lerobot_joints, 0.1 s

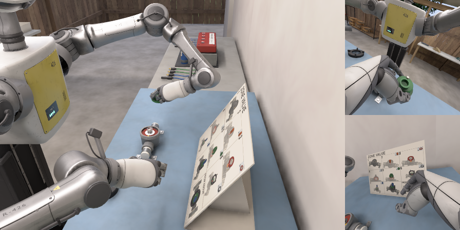R joints 3 85 -9 130 -108 30 -105, 474 -231 151, 13 75 -65, 99 -17 0, 16, tips 15 28 134, 17 74 135, 7 47 80, -11 44 71. L joints 99 39 -122 77 -33 108 92, 466 199 155, -46 67 -58, 82 57 2, 31, tips 13 -17 134, 17 -81 136, 7 -49 68, -12 -47 60. Torso joints 682. Base. Camera 551 -757 637, -3 85 -52, 100 2 -2
{"right_j1.pos": 3.1, "right_j2.pos": 85.0, "right_j3.pos": -8.6, "right_j4.pos": 130.2, "right_j5.pos": -107.9, "right_j6.pos": 30.3, "right_j7.pos": -105.0, "right_grip.pos": 16, "right_thumb_x.pos": 14.8, "right_thumb_y.pos": 27.7, "right_thumb_z.pos": 134.2, "right_index_x.pos": 16.8, "right_index_y.pos": 73.5, "right_index_z.pos": 135.5, "right_middle_x.pos": 7.1, "right_middle_y.pos": 47.1, "right_middle_z.pos": 80.0, "right_ring_x.pos": -10.7, "right_ring_y.pos": 43.5, "right_ring_z.pos": 71.5, "left_j1.pos": 99.1, "left_j2.pos": 39.4, "left_j3.pos": -121.5, "left_j4.pos": 77.4, "left_j5.pos": -33.2, "left_j6.pos": 108.5, "left_j7.pos": 91.8, "left_grip.pos": 30, "left_thumb_x.pos": 13.1, "left_thumb_y.pos": -17.4, "left_thumb_z.pos": 134.1, "left_index_x.pos": 16.5, "left_index_y.pos": -80.6, "left_index_z.pos": 135.5, "left_middle_x.pos": 6.9, "left_middle_y.pos": -48.7, "left_middle_z.pos": 67.7, "left_ring_x.pos": -11.5, "left_ring_y.pos": -47.0, "left_ring_z.pos": 60.1, "t1.pos": 682.0, "forward.pos": 0.0, "left.pos": 0.0, "turn_left.pos": 0.0}

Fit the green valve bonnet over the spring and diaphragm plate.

{"right_j1.pos": 3.1, "right_j2.pos": 85.0, "right_j3.pos": -8.6, "right_j4.pos": 130.2, "right_j5.pos": -107.9, "right_j6.pos": 30.3, "right_j7.pos": -104.9, "right_grip.pos": 16, "right_thumb_x.pos": 15.0, "right_thumb_y.pos": 28.3, "right_thumb_z.pos": 134.1, "right_index_x.pos": 16.7, "right_index_y.pos": 72.7, "right_index_z.pos": 135.5, "right_middle_x.pos": 7.1, "right_middle_y.pos": 47.1, "right_middle_z.pos": 79.8, "right_ring_x.pos": -10.7, "right_ring_y.pos": 43.5, "right_ring_z.pos": 71.6, "left_j1.pos": 102.7, "left_j2.pos": 31.7, "left_j3.pos": -118.8, "left_j4.pos": 83.1, "left_j5.pos": -42.6, "left_j6.pos": 109.7, "left_j7.pos": 85.0, "left_grip.pos": 15, "left_thumb_x.pos": 14.0, "left_thumb_y.pos": -32.8, "left_thumb_z.pos": 132.0, "left_index_x.pos": 17.9, "left_index_y.pos": -66.5, "left_index_z.pos": 133.2, "left_middle_x.pos": 6.9, "left_middle_y.pos": -47.9, "left_middle_z.pos": 68.3, "left_ring_x.pos": -11.1, "left_ring_y.pos": -46.3, "left_ring_z.pos": 60.4, "t1.pos": 682.0, "forward.pos": 0.0, "left.pos": 0.0, "turn_left.pos": 0.0}
